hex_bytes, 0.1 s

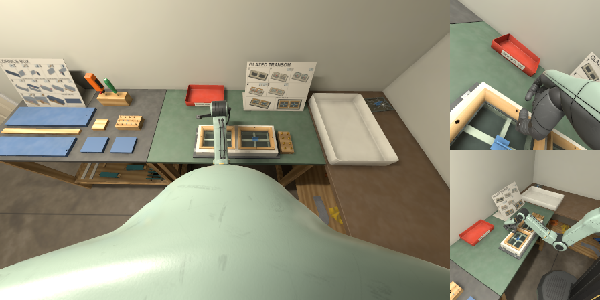R -39 714 562, 0 100 -4, 3 4 100, 11, tips 22 35 129, 23 79 130, 8 52 89, -14 49 79. Base. Head 0 62. Camera 814, 0 88 47, 100 0 0

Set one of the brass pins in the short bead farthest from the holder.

8007FD7D2800800800E53800800800800800800800800800800800800800800800800800
